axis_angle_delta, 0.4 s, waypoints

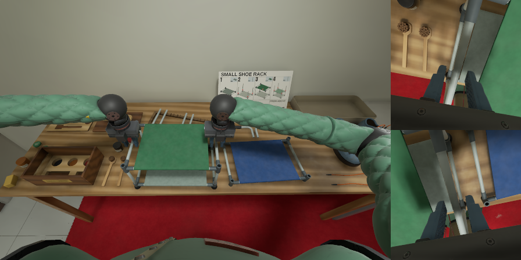R 537 -89 977, 0 0 -100, 0 -100 0, 32. L 539 271 976, 0 0 -100, 0 -100 0, 32. Base. Head 0 50. Camera 136 1 1559, 63 0 -77, 0 -100 0

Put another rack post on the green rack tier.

right position: 4.4 2.2 4.4; rotation: 0.08 0.97 -0.23 6.0; gripper: 2.8
left position: 5.0 -1.0 4.4; rotation: 0.11 0.97 -0.23 6.1; gripper: 3.0
base: 0.0 0.0 0.0
head: -0.1 0.0
